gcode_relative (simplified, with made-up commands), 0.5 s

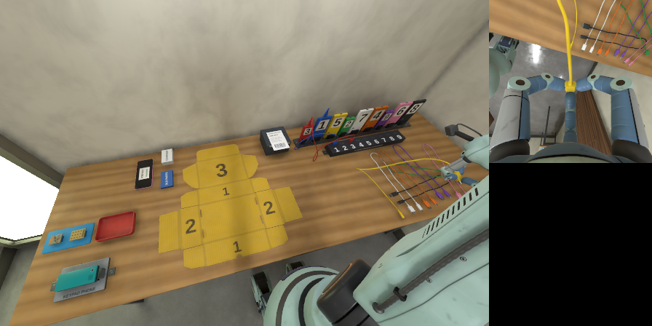R 159 -449 1060, -7 -10 -99, -22 -97 11, 15, tips 0 -16 132, 14 8 132, -12 7 131. Base. Camera 43 192 1509, 56 -14 -82, -24 -97 0

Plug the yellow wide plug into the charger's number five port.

G91 G1 X1.0 Y-12.4 Z157.6 A-8.1 B1.2 C27.0 S0.2
